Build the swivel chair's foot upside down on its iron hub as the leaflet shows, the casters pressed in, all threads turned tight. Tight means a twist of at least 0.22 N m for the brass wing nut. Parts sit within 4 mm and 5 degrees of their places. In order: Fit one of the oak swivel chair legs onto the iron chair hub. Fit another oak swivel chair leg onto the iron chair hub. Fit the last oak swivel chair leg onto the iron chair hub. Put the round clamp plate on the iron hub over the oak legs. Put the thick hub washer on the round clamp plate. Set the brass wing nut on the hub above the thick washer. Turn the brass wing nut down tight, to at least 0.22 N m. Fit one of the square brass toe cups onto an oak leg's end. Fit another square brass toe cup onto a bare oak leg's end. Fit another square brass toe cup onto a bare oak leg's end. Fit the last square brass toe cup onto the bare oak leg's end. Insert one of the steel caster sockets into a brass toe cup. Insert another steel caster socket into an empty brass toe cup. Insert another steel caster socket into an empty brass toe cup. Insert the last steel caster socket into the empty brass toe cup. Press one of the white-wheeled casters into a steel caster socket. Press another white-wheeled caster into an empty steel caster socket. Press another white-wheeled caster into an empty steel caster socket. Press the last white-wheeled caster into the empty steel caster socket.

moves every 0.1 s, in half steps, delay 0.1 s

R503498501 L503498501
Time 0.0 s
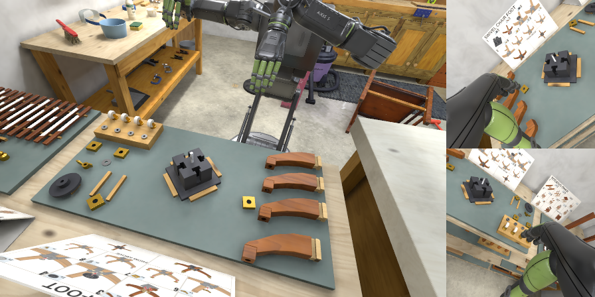C546 R465563480500600500462500407096t515488623i521606624m504606625r487607622l472604602e462567557 L534578402499600500537500593096t515512623i521394624m504394625r487393622l472396602e616552407

B504499499
B514498498
R502498499 B528496496
B540494494
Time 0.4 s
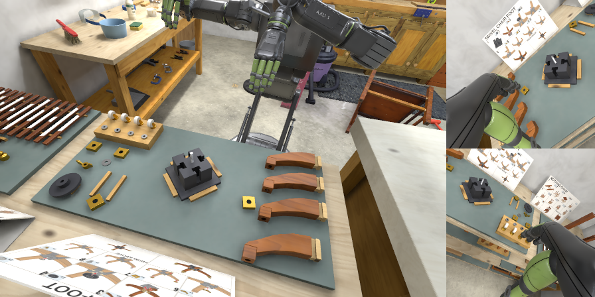C546 R462563478499600499462499408096t515488623i521606624m504606625r487607622l472604602e459567553 L531578400499600500538501593096t515512623i521394624m504394625r487393622l472396602e612552402

B548492492
B551492491
B550492492
B544493493
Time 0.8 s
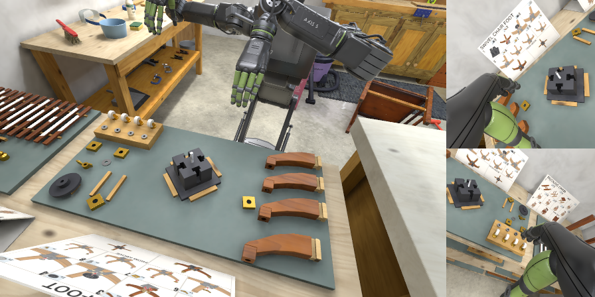C546 R449564460500600500460500408096t515488623i521606624m504606625r487607622l472604602e449567538 L515579380500600501540499592096t515512623i521394624m504394625r487393622l472396602e598552383

B533495495
B520497497
hold
hold
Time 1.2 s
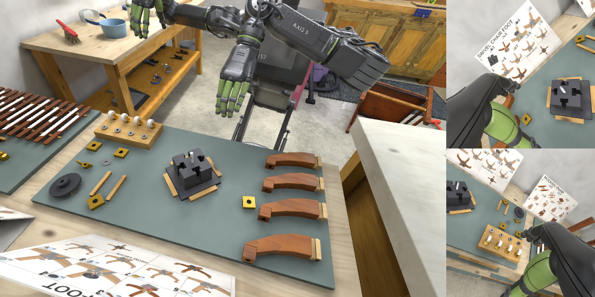C546 R443563453500600500459500409096t515488623i521606624m504606625r487607622l472604602e444567531 L509579372500600501541499591096t515512623i521394624m504394625r487393622l472396602e592552374

hold
hold
hold
hold
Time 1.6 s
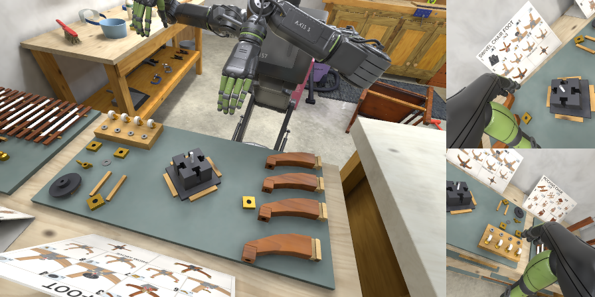C546 R444563454500600500459500409096t515488623i521606624m504606625r487607622l472604602e444567531 L510578374499600500541500591096t515512623i521394624m504394625r487393622l472396602e592552375

hold
R504496502
hold
hold
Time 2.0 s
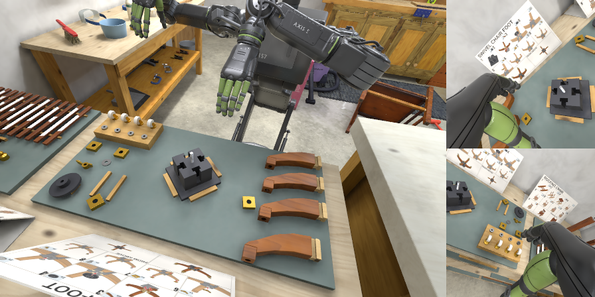C546 R444563454500600500459500409096t515488623i521606624m504606625r487607622l472604602e444566531 L510579373500600501541500591096t515512623i521394624m504394625r487393622l472396602e592552374

hold
hold
R502500499
R500502500499502498500
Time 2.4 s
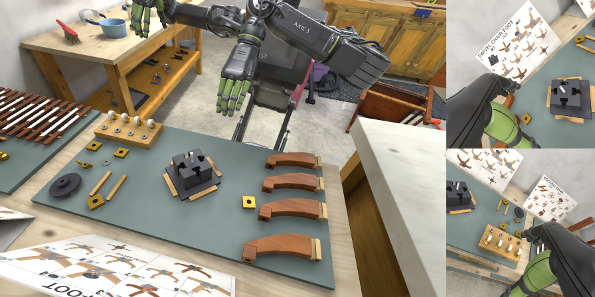C546 R444563454500600500459500409096t515488623i521606624m504606625r487607622l472604602e444566531 L510579373500600501541500591096t515512623i521394624m504394625r487393622l472396602e592552374

R500504500499504498500
R499504498499504498500
R498506497500504496500e501510497
R496508498500506496500e500512496
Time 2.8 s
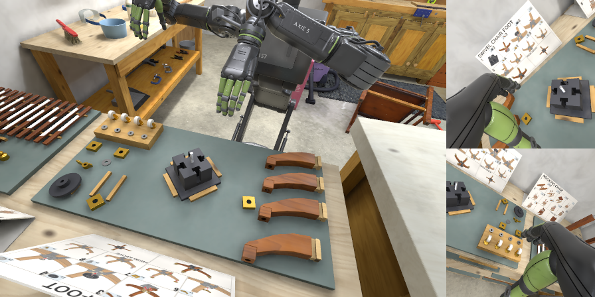C546 R443565453502600499456500410096t515488623i521606624m504606625r487607622l472604602e444568531 L510579373499600501541500591096t515512623i521394624m504394625r487393622l472396602e592552374

R495510496498506497500e501514497
R497512495498506497500e502510499
R496514493498506494500e501514497
R496516493498508494500e500518496
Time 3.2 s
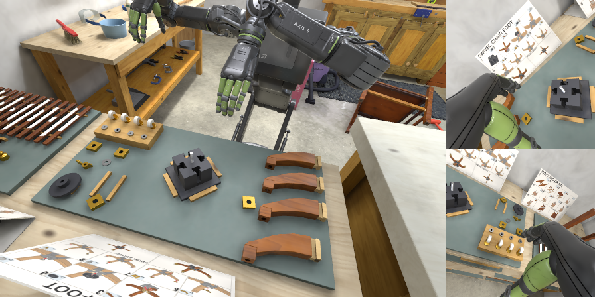C546 R441568452506600498452501412096t515488623i521606624m504606625r487607622l472604602e444570530 L510578373500600501541500591096t515512623i521394624m504394625r487393622l472396602e592552374

R496516490498508494500e500514496
R497520488497506492500e501518497
R496520486497506492500e499518491
R496522483497506492500e498520489
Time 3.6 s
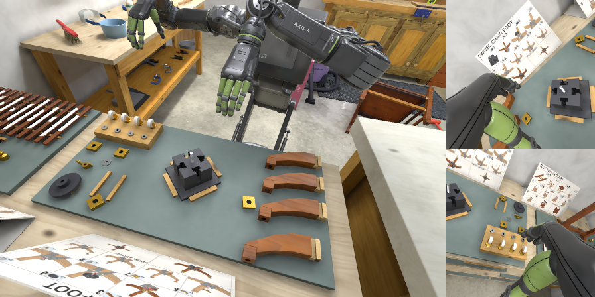C546 R440573449511599497448503415096t515488623i521606624m504606625r487607622l472604602e444574529 L510579373500600501541500591096t515512623i521394624m504394625r487393622l472396602e592552374

R499522479497506492500e496520483
R502524477498506494500e496520483
R506522475498506494500e495518482
R506524472497504492500e496520479
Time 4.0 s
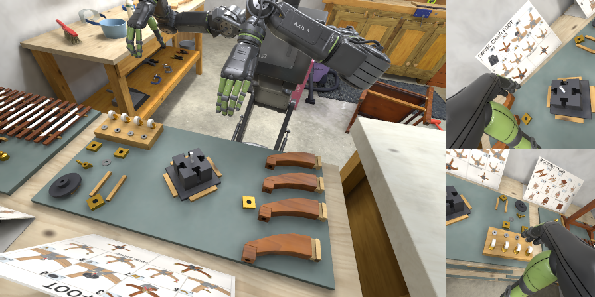C546 R440578444516599495444505417096t515488623i521606624m504606625r487607622l472604602e443578526 L510578373499600501541500591096t515512623i521394624m504394625r487393622l472396602e592552374

R507524470497504492500e495520477
R510522467498504494500e494518475
R513522465500502496500e493516471
R516520461500500496500e492514469
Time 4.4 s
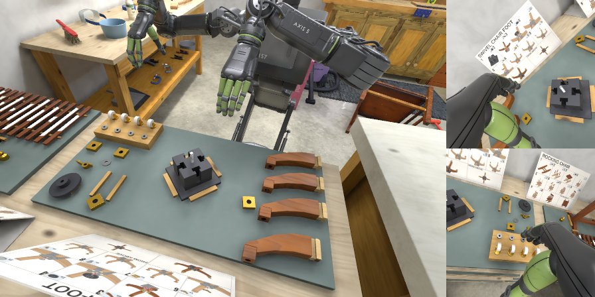C546 R441584437521598494442507419096t515488623i521606624m504606625r487607622l472604602e442581521 L510578373500600501541500591096t515512623i521394624m504394625r487393622l472396602e592552374

R519520459500500496500e492512465
R521518458e492510465
R521514458e492508462
R524512459500498500500
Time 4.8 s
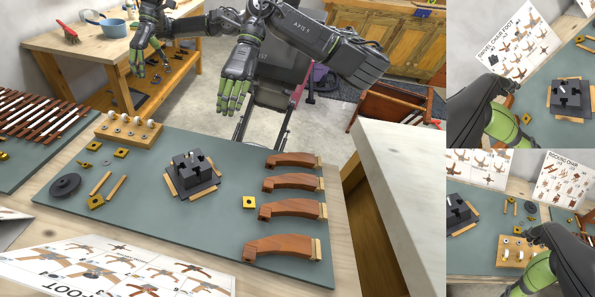C546 R445588428523597494442509419096t515488623i521606624m504606625r487607622l472604602e440583513 L510578373500600501541500591096t515512623i521394624m504394625r487393622l472396602e592552374

R525512458e492500465
R524510459501498502500e492494465
R525508461502498503500e491492468
R524506463502498506500e492488465
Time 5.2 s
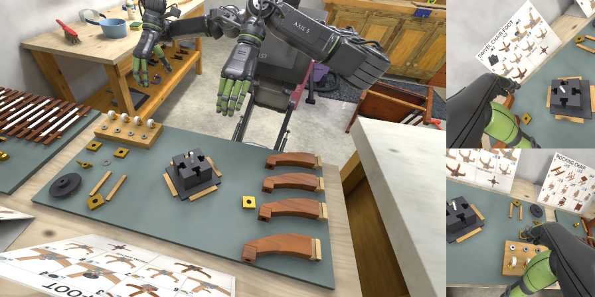C546 R449591419522597496443509418096t515488623i521606624m504606625r487607622l472604602e438582505 L510578373500600501541500591096t515512623i521394624m504394625r487393622l472396602e592552374

R523506466502498506500e493486467
R523504469502496506500e494484473
R519502471500498507500e496480474
R519502474501498509500e496480474
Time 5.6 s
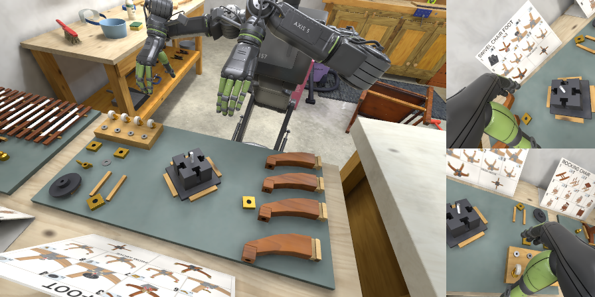C546 R453592412518598497444507417096t515488623i521606624m504606625r487607622l472604602e437578498 L510578373499600501541500591096t515512623i521394624m504394625r487393622l472396602e592552374

R517502478501498509500e497480473
R513500480501500509500e495476482
R512500481501500509500e497476481
R509498485501500509500e498478482
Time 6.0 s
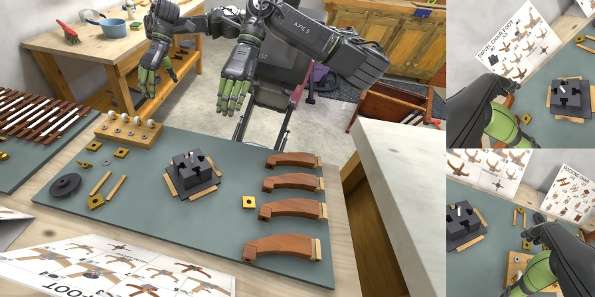C546 R455593407511599498444505417096t515488623i521606624m504606625r487607622l472604602e436573493 L510579373500600501541500591096t515512623i521394624m504394625r487393622l472396602e592552374

R509498487501500509500e499480484
R507498488501500509500e499482487
R505498490501500509500e498484489
R505498492502500506500e499484491
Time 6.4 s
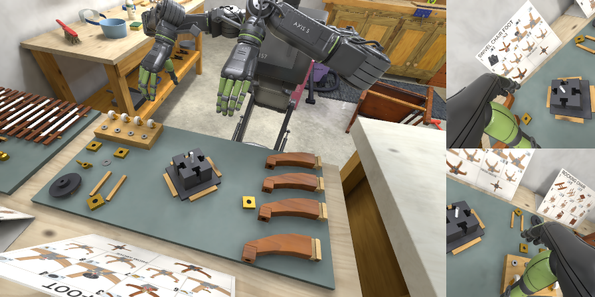C546 R456593404504600499444502417096t515488623i521606624m504606625r487607622l472604602e436569490 L510579373500600501541500591096t515512623i521394624m504394625r487393622l472396602e592552374

R503496493502500506500e498486494
Re500488496
R503498498500500504500
R503496498
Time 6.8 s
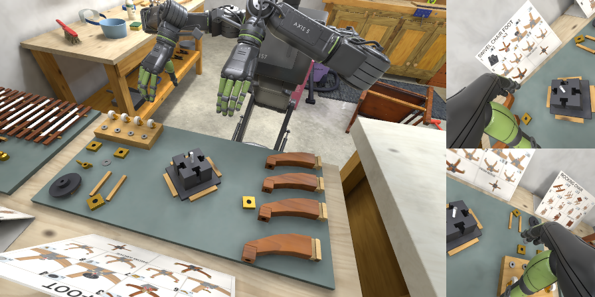C546 R456593403501600500444501417096t515488623i521606624m504606625r487607622l472604602e436567489 L510579373500600501541500591096t515512623i521394624m504394625r487393622l472396602e592553374

Re501492497
hold
R501498502
hold
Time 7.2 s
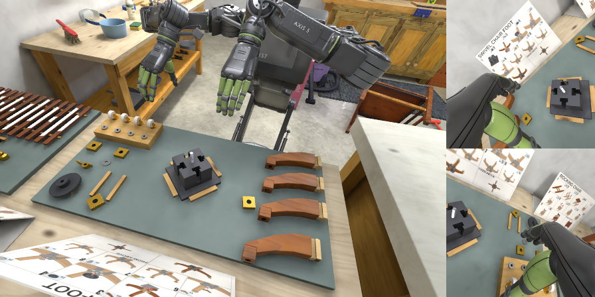C546 R456593403501600500444500417096t515488623i521606624m504606625r487607622l472604602e436566489 L510579373499600501541500591096t515512623i521394624m504394625r487393622l472396602e592552374

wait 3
R504496500
R506494501
hold
hold
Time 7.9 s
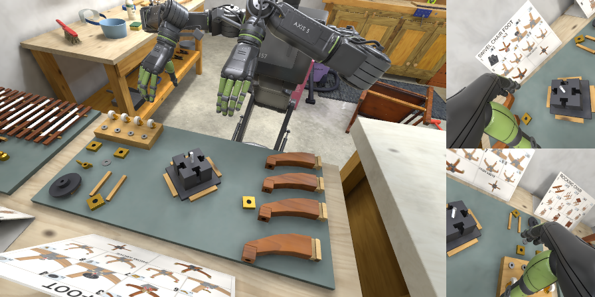C546 R456593403501600500444500417096t515488623i521606624m504606625r487607622l472604602e436566488 L510579373500600501541500591096t515512623i521394624m504394625r487393622l472396602e592552374

hold
L514514484500498500500t500491501i500509501m500509500r500510500l500507504e517494496
L529530463t500489501i500512501m500512500r500512500l500509505e539500490
L543542444501496502500t500487501i500513501m500512500r500512500l501509504e554516484
